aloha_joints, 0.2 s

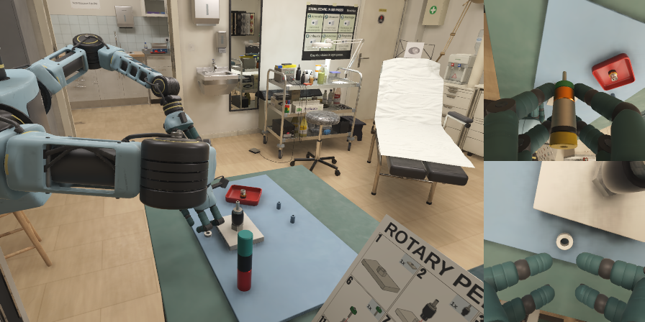R joints 90 36 -108 107 -96 72 -34, 430 -111 904, 0 1 -100, 26 -97 0, 20, tips 19 -18 109, 19 18 110, -19 18 110, -19 -18 109. L joints 121 49 -127 113 -62 43 62, 470 99 1033, 13 -49 -86, 97 26 0, 16, tips 19 16 130, 19 -16 131, -19 -6 130, -19 6 130. Torso joints 740. Base. Camera 221 -753 1407, 41 81 -41, 89 -45 2
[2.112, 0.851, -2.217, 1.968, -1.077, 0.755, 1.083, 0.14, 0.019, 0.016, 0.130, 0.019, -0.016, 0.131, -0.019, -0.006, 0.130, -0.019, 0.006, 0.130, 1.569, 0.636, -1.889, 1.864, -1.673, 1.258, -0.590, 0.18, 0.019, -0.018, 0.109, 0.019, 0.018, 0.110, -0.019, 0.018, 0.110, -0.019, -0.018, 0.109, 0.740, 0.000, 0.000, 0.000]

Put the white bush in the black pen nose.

[2.112, 0.851, -2.216, 1.968, -1.076, 0.756, 1.082, 0.01, 0.019, 0.008, 0.127, 0.019, -0.004, 0.126, -0.019, 0.004, 0.125, -0.019, -0.004, 0.125, 1.547, 0.625, -1.900, 1.844, -1.692, 1.238, -0.593, 0.18, 0.019, -0.018, 0.109, 0.019, 0.018, 0.110, -0.019, 0.018, 0.110, -0.019, -0.018, 0.109, 0.740, 0.000, 0.000, 0.000]
